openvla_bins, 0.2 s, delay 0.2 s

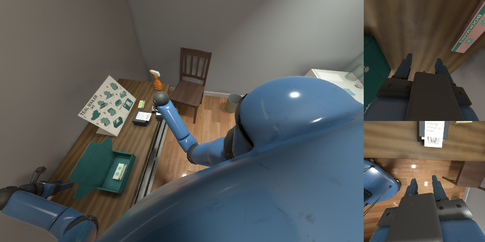R -146 -31 784, -21 33 92, -4 -94 33, 40. L -640 344 662, 5 26 96, -99 -13 9, 61. Base. Camera 821, 0 -54 -84

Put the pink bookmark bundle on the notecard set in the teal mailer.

128 128 128 128 128 128 107 99 141 125 128 128 128 167 128 128 128
